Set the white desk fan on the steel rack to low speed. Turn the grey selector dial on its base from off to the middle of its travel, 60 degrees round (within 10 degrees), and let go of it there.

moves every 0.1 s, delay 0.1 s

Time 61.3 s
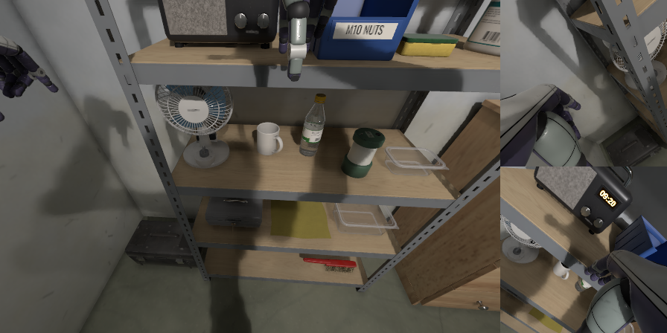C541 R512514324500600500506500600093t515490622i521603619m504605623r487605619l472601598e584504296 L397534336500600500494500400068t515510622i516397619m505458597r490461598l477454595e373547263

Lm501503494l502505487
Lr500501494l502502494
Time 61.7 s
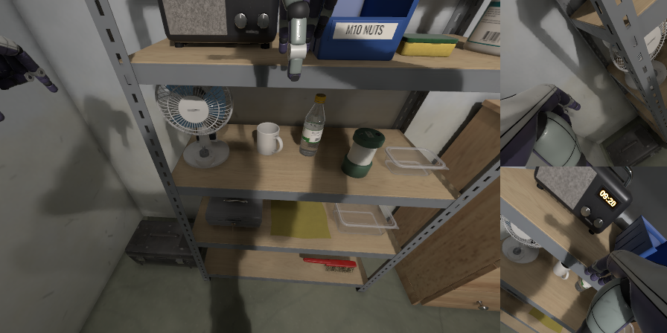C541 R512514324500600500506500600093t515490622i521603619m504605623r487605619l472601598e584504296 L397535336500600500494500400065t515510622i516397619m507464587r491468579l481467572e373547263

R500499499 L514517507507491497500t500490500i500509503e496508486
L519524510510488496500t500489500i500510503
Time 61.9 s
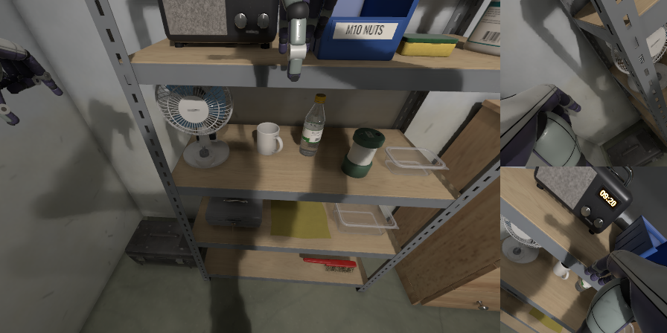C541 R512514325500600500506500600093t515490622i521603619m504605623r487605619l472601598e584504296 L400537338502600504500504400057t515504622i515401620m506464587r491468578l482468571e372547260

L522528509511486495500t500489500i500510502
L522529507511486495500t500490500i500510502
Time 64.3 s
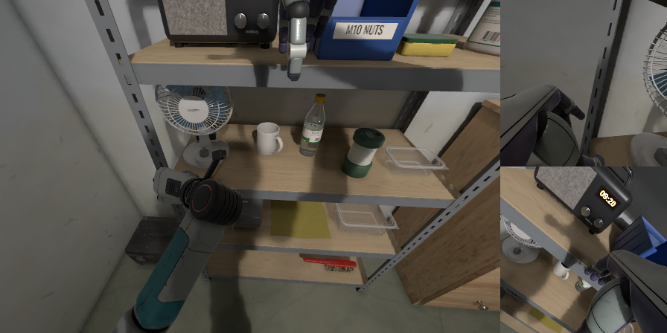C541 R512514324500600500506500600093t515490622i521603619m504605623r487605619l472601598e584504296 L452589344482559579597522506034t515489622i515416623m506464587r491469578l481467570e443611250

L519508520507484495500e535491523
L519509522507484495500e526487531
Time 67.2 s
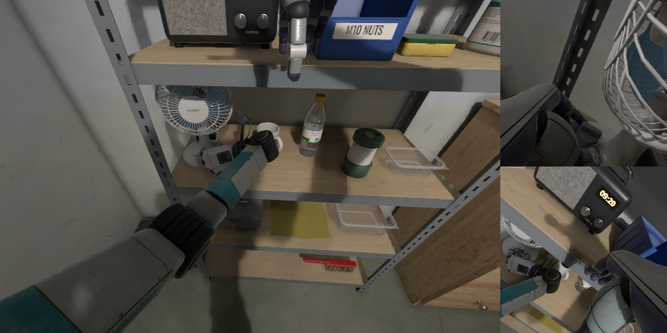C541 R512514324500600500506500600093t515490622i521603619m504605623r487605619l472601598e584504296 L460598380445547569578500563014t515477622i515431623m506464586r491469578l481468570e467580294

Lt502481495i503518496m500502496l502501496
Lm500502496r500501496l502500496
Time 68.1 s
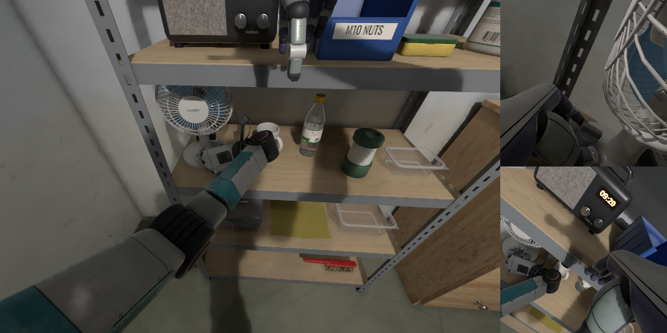C541 R512514324500600500506500600093t515490622i521603619m504605623r487605619l472601598e584504296 L460598380445547569578500563008t515474622i516435623m507468576r492471569l484469559e467581294

L498499499500509500500e479513494
L497500499500514500500m500500497r500500497
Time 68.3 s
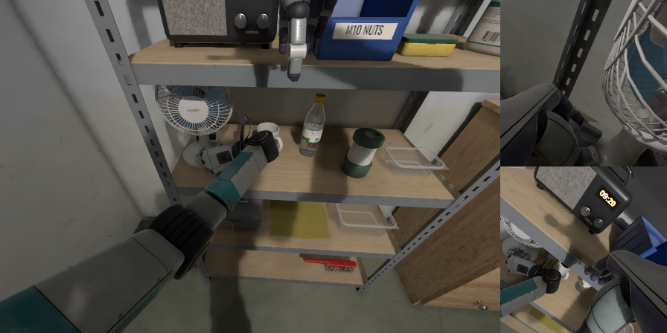C541 R512514324500600500506500600093t515490622i521603619m504605623r487605619l472601598e584504296 L460598380446547570579500561008t515474622i516435623m507468574r492472567l483469558e466582293

L497500499500517500500
L497500499500518500500
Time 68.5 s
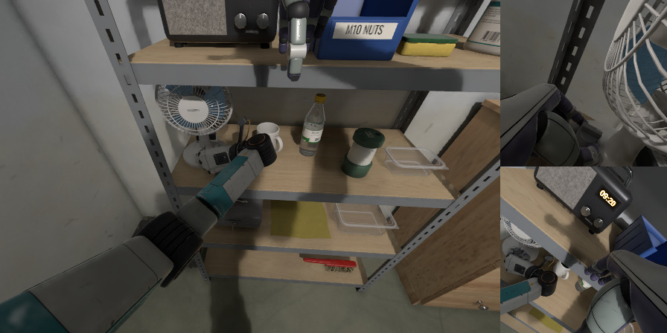C541 R512514324500600500506500600093t515490622i521603619m504605623r487605619l472601598e584504296 L460598380454547575585500553008t515475622i516435623m507468572r492472566l483469557e460585291

L497500499500518500500
L497500499500518500500
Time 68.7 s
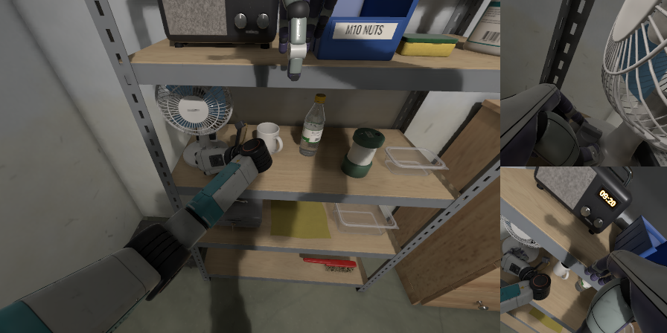C541 R512514324500600500506500600093t515490622i521603619m504605623r487605619l472601598e584504296 L459598380464547581591500540008t515475622i516435623m507468571r492472565l483469557e454590287

L496499499500519500500
L496499499500519500500
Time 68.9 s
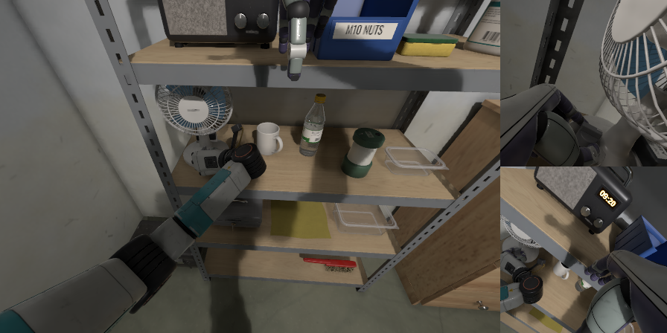C541 R512514324500600500506500600093t515490622i521603619m504605623r487605619l472601598e584504296 L459598380476547585596500527008t516474622i516435623m507468571r492472565l483469557e447593284

L497500499501518500500
L497500500501518500500
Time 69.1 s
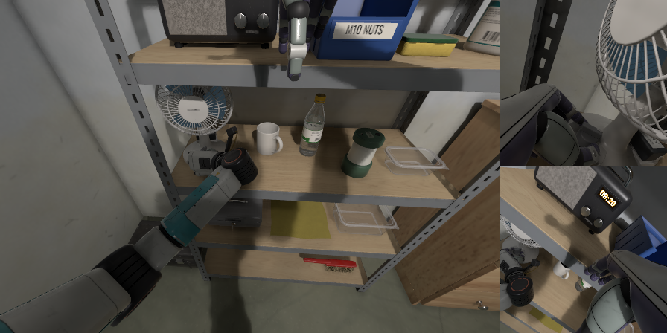C541 R512514324500600500506500600093t515490622i521603619m504605623r487605619l472601598e584504296 L459598380489548587599500513008t516475622i516435623m507468571r492472565l483469557e440596280

L496499500500518500500
L496499500500518500500e466498489
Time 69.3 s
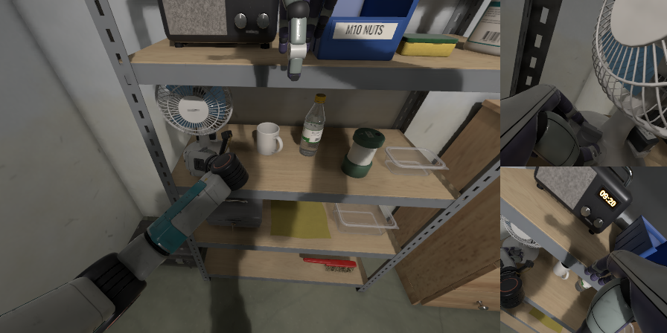C541 R512514324500600500506500600093t515490622i521603619m504605623r487605619l472601598e584504296 L459598380501547588600500499008t516475622i516435623m507468571r492472565l483469557e434597277

L496499500500518500500
L497499500500516500500
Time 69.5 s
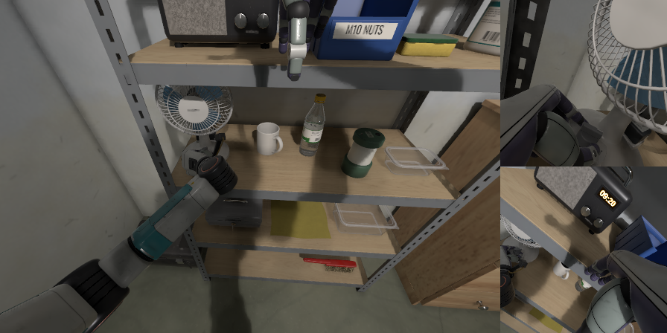C541 R512514324500600500506500600093t515490622i521603619m504605623r487605619l472601598e584504296 L459598380513547587599500485008t516475622i516435623m507468571r492472565l483469557e426596274

L497499500500514500500
L498499500500509500500
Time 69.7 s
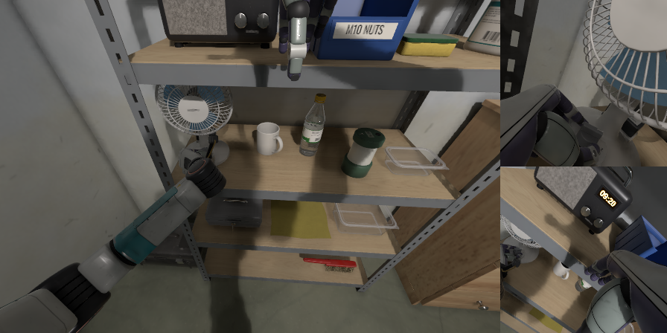C541 R512514324500600500506500600093t515490622i521603619m504605623r487605619l472601598e584504296 L459598380524547585596500472008t516475622i516435623m507468571r492472565l483469557e420595272

hold
hold
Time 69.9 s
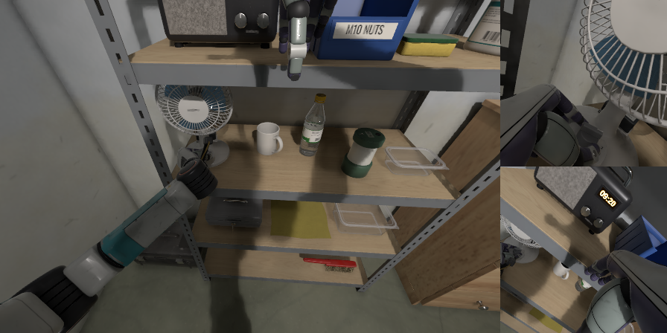C541 R512514324500600500506500600093t515490622i521603619m504605623r487605619l472601598e584504296 L459598380531547583594500465008t516475622i516435623m507468571r492472565l483469557e417595271

hold
hold
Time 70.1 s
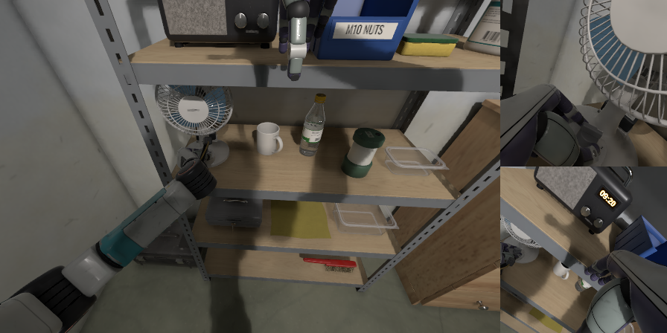C541 R512514324500600500506500600093t515490622i521603619m504605623r487605619l472601598e584504296 L459598380531547582594500465008t516475622i516435623m507468571r492472565l483469557e416595270

hold
hold
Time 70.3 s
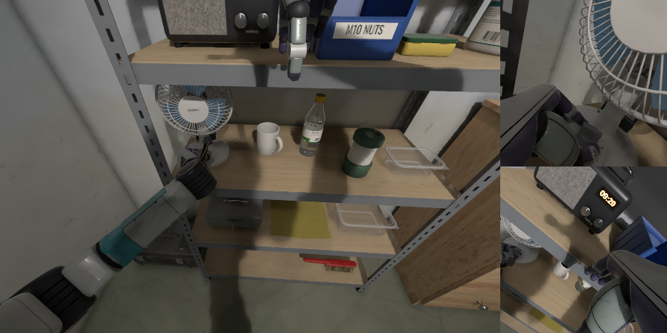C541 R512514324500600500506500600093t515490622i521603619m504605623r487605619l472601598e584504296 L459598380531547582594500465008t516475622i516435623m507468571r492472565l483469557e416595271

hold
L499499499500501500500t501483495i502515497m500499499
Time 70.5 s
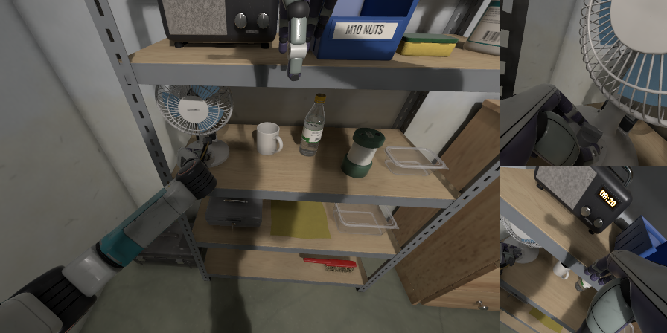C541 R512514324500600500506500600093t515490622i521603619m504605623r487605619l472601598e584504296 L459598380531547583594500465008t516475622i516435623m507468571r492472565l483469557e416595271

Lt501492498i501507499m500500499r500500499
Lt500501500i500499500m500500501r500500501
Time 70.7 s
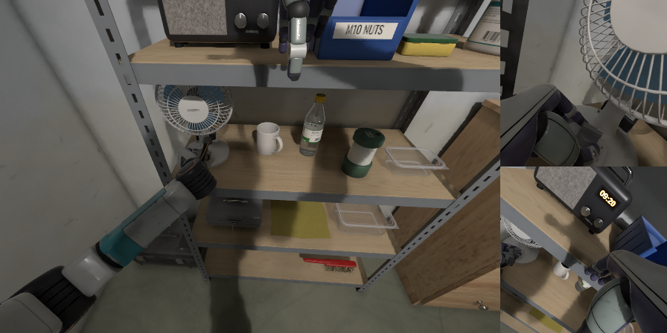C541 R512514324500600500506500600093t515490622i521603619m504605623r487605619l472601598e584504296 L459598380531547582593500464008t516475622i516435623m507468571r492472565l483469557e416594270

Lm500500501r499500500
Li500499500r500500499
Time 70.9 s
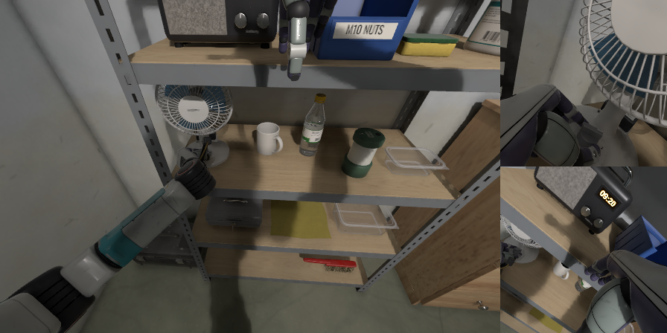C541 R512514324500600500506500600093t515490622i521603619m504605623r487605619l472601598e584504296 L458598380532547582593500464010t516476622i516435623m507468570r492472565l483469557e416594270

Lt500500499i500499500r500500499
Lt500501500i500498500
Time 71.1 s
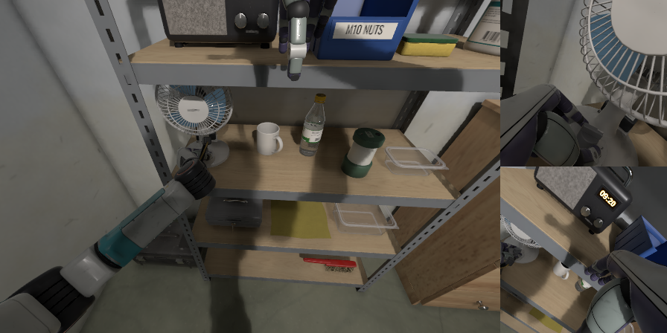C541 R512514324500600500506500600093t515490622i521603619m504605623r487605619l472601598e584504296 L458598380532547582593500464011t516477622i516434623m507468571r492472566l483469557e416594270

Lt500502500i499497500
Lt500501500i500499500
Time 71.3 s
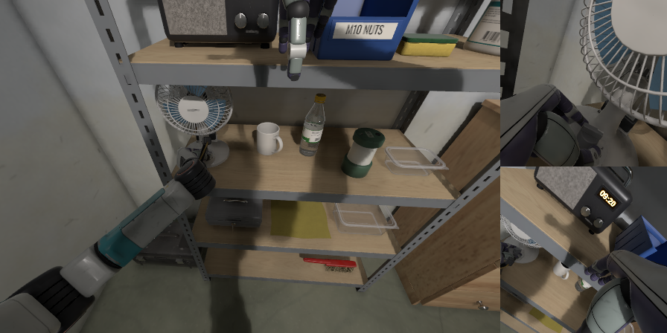C541 R512514324500600500506500600093t515490622i521603619m504605623r487605619l472601598e584504296 L458598380532547582593500464012t516477622i516433623m507468571r492472566l483469557e416594270

L500499498500497500500t500503500i500495500m500500503r500500502l500500502
L500499496500493500500t500506500i500492500m500499507r500500503l500500505
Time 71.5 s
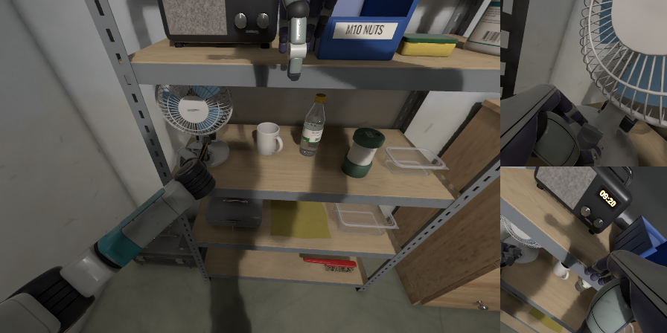C541 R512514324500600500506500600093t515490622i521603619m504605623r487605619l472601598e584504296 L458598380532547582593500464014t516478622i516431623m507468571r492472566l483469557e416594270

L500498492500489500500t499508500i499489500m500499506r499498507l499499509
L500496487500485500500t499505500m500500507r499498506l499499507e518506503
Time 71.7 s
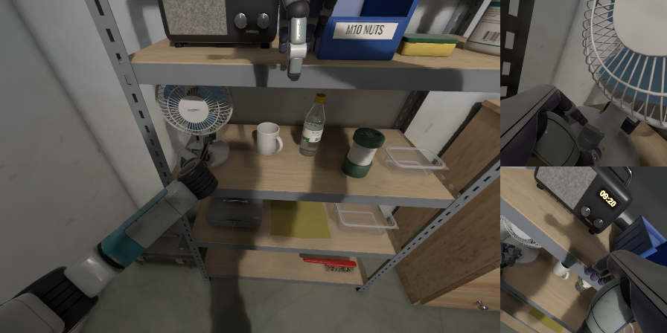C541 R512514324500600500506500600093t515490622i521603619m504605623r487605619l472601598e584504296 L458598379527547584595500469018t516481622i516427623m507467574r492472568l483470559e418595271

L502493481501483500500t500502500m499497508l500500503e520506503
L504492475501482500500r500499503l500499502e524507501
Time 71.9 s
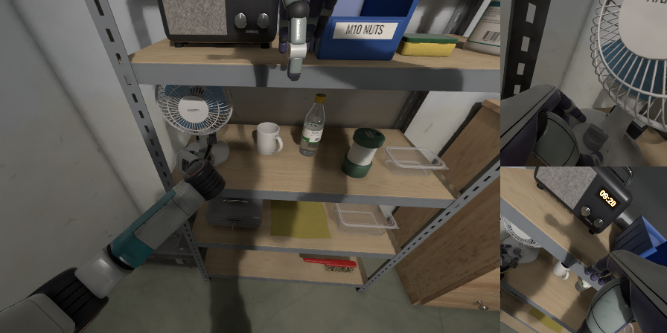C541 R512514324500600500506500600093t515490622i521603619m504605623r487605619l472601598e584504296 L458597376518547586598500480026t515485622i515421623m507467578r491471573l482469564e422597271

L509491470500483500500m499497505r500499503l500499502e527509499
L515489467500485500500m500499503r500499503e535513494
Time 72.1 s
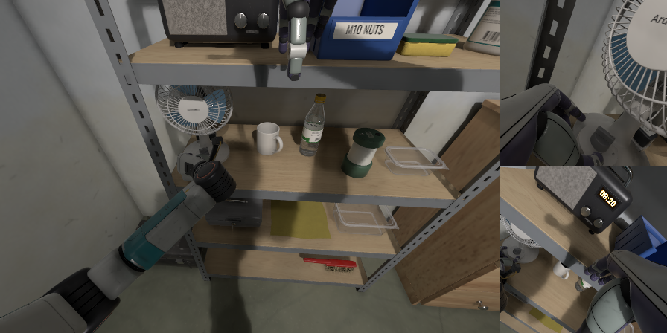C541 R512514324500600500506500600093t515490622i521603619m504605623r487605619l472601598e584504296 L458596371506547588600500493028t515485622i515420623m506465584r491470574l482469565e427598271

L518489466500488500500r500499502l500499505e535512491
L518489467500491500500
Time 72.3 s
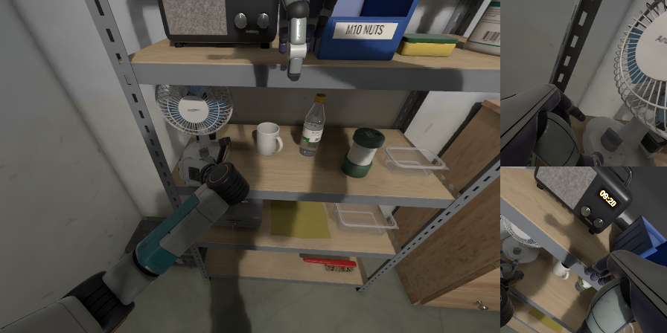C541 R512514324500600500506500600093t515490622i521603619m504605623r487605619l472601598e584504296 L461593364496547588600500504029t515486622i515420623m506464586r491469576l482468567e434601270

L515490473500493500500r500500501
L512493481500495500500
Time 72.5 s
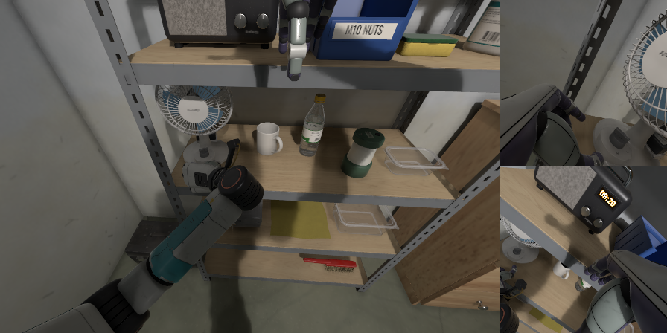C541 R512514324500600500506500600093t515490622i521603619m504605623r487605619l472601598e584504296 L464591356490547588599500511029t515486622i515420623m506464586r491469578l482468570e440603268

L507496489e512504496
Le507503496
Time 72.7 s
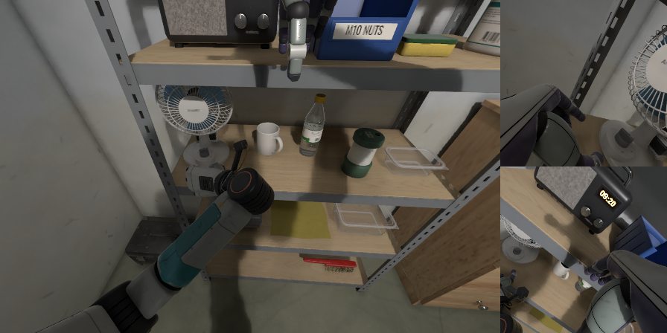C541 R512514324500600500506500600093t515490622i521603619m504605623r487605619l472601598e584504296 L467589352487547587599500515029t515486622i515420623m506464586r491469578l482468570e443604268

hold
hold
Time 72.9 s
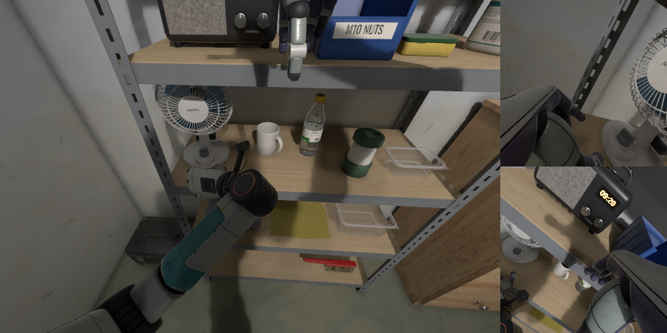C541 R512514324500600500506500600093t515490622i521603619m504605623r487605619l472601598e584504296 L468589351486547587599500516029t515486622i515420623m506464586r491469579l482468570e445604266

hold
hold
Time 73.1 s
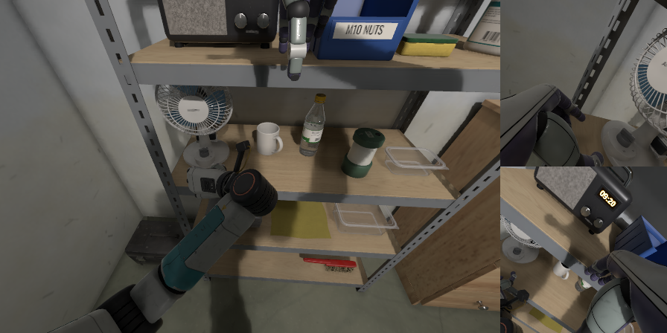C541 R512514324500600500506500600093t515490622i521603619m504605623r487605619l472601598e584504296 L468589351486547587599500516029t515486622i515420623m506464586r491469579l482468570e445604266

hold
hold
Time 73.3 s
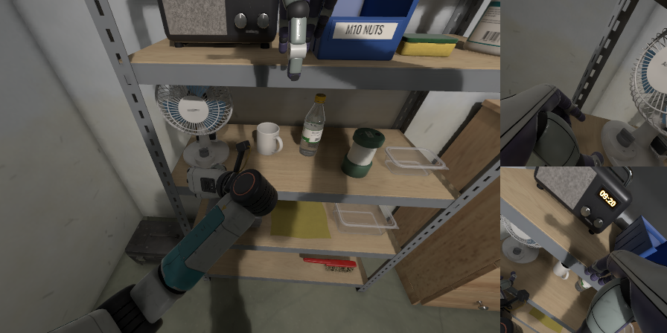C541 R512514324500600500506500600093t515490622i521603619m504605623r487605619l472601598e584504296 L468589351486547587599500516029t515486622i515420623m506464586r491469579l482468570e445604266

hold
hold
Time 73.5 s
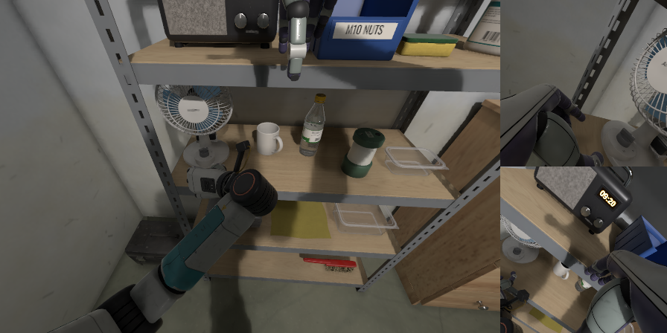C541 R512514324500600500506500600093t515490622i521603619m504605623r487605619l472601598e584504296 L468589351486547587599500516029t515486622i515420623m506464586r491469579l482468570e445604266

hold
hold
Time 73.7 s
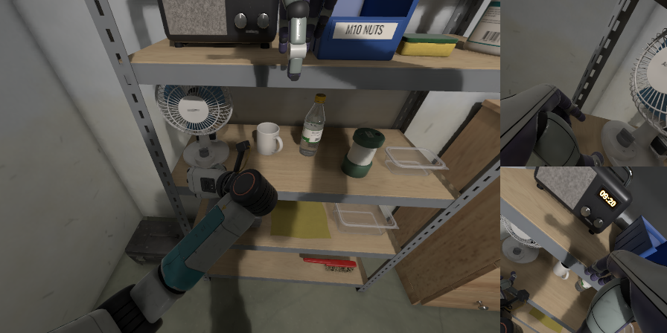C541 R512514324500600500506500600093t515490622i521603619m504605623r487605619l472601598e584504296 L468589351486547587599500516029t515486622i515420623m506464586r491469579l482468570e445604266

hold
hold
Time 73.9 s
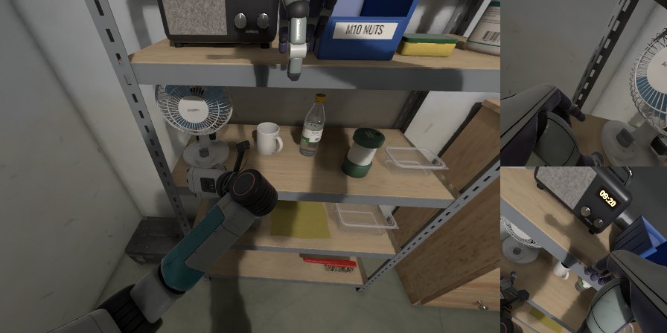C541 R512514324500600500506500600093t515490622i521603619m504605623r487605619l472601598e584504296 L468589351486547587599500516029t515486622i515420623m506464586r491469579l482468570e445604266

hold
hold
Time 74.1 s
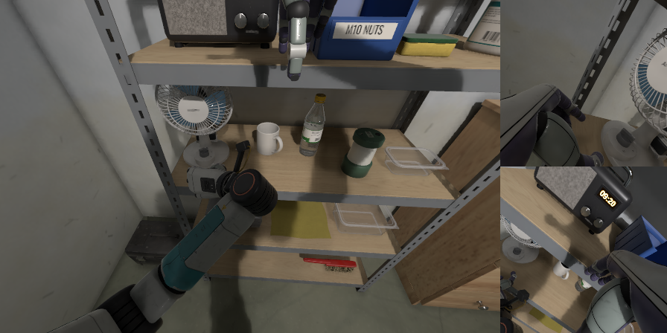C541 R512514324500600500506500600093t515490622i521603619m504605623r487605619l472601598e584504296 L468589351486547587599500516029t515486622i515420623m506464586r491469579l482468570e445604266

hold
hold
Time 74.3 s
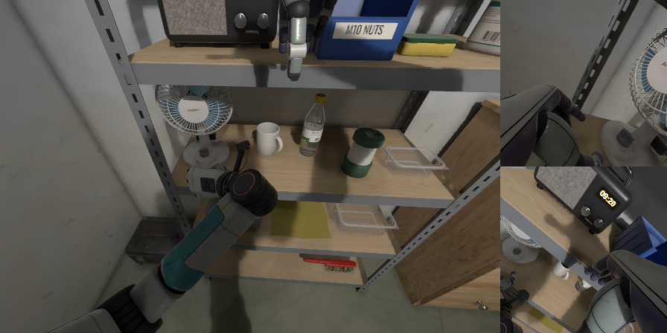C541 R512514324500600500506500600093t515490622i521603619m504605623r487605619l472601598e584504296 L468589351486547587599500516029t515486622i515420623m506464586r491469579l482468570e445604266

hold
hold
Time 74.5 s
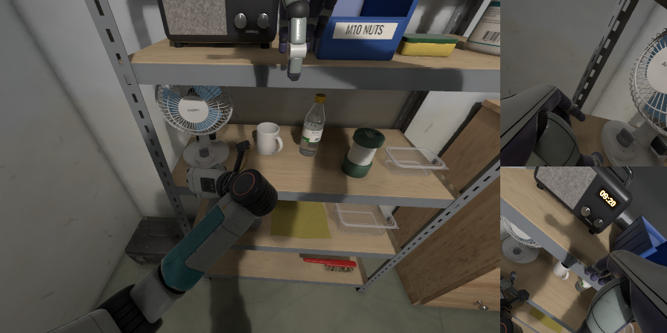C541 R512514324500600500506500600093t515490622i521603619m504605623r487605619l472601598e584504296 L468589351486547587599500516029t515486622i515420623m506464586r491469579l482468570e445604266

hold
hold
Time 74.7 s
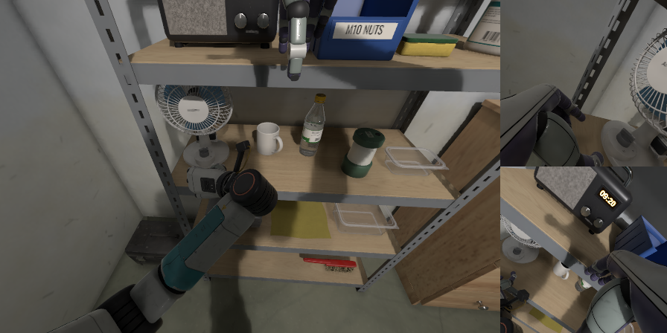C541 R512514324500600500506500600093t515490622i521603619m504605623r487605619l472601598e584504296 L468589351486547587599500516029t515486622i515420623m506464586r491469579l482468570e445604266

hold
hold
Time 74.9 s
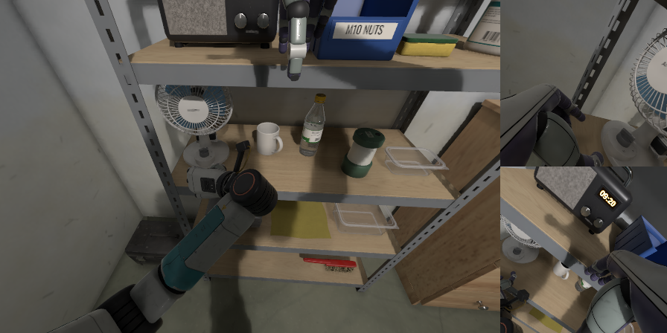C541 R512514324500600500506500600093t515490622i521603619m504605623r487605619l472601598e584504296 L468589351486547587599500516029t515486622i515420623m506464586r491469579l482468570e445604266

hold
hold
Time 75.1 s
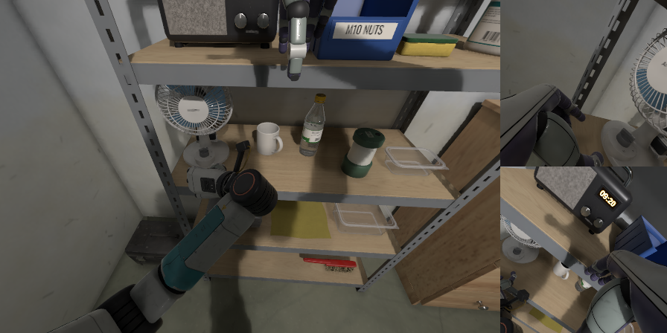C541 R512514324500600500506500600093t515490622i521603619m504605623r487605619l472601598e584504296 L468589351486547587599500516029t515486622i515420623m506464586r491469579l482468570e445604266

done
